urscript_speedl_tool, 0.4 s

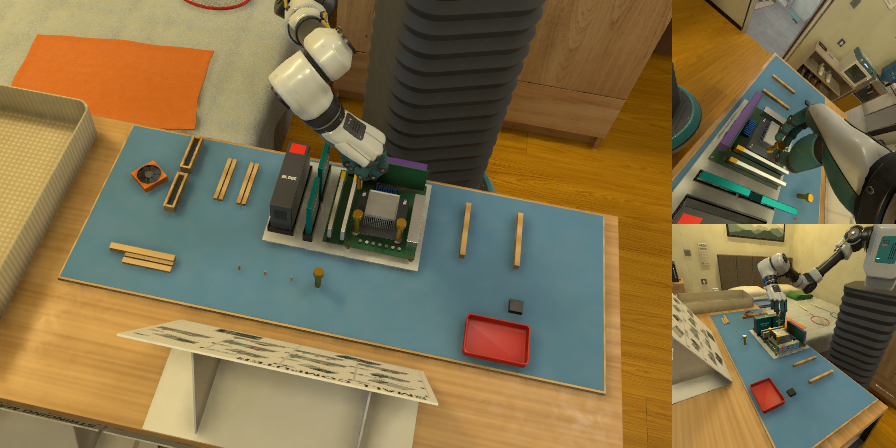R 88 963 758, 2 100 0, 97 -2 -22, 11, tips 15 34 125, 24 60 125, 6 59 125, -10 42 57, -22 41 52. Base. Camera 1113, 4 83 55, 100 -5 0

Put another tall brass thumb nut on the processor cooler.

speedl(in_tool([0.044, 0.022, 0.066, -0.01, 0.02, -0.63]), a=5)
rq_move(255)
set_thumb([0.000, 0.000, 0.000])
set_index([0.000, 0.000, 0.000])
set_middle([0.000, 0.000, 0.000])
set_ring([0.000, 0.000, 0.000])
set_little([0.000, 0.000, 0.000])
set_base([0.000, 0.000, 0.000])
